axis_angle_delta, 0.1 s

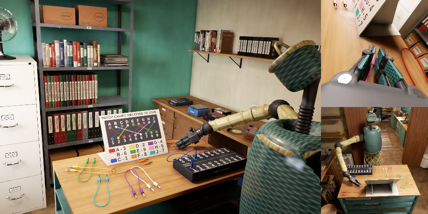R 972 -136 851, 31 75 -58, 92 -39 0, 12. Camera -450 802 1575, 85 -46 -26, -46 -88 5

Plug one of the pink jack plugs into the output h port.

position: 0.0 0.0 1.2; rotation: 0.87 -0.29 0.40 0.3; gripper: 0.0
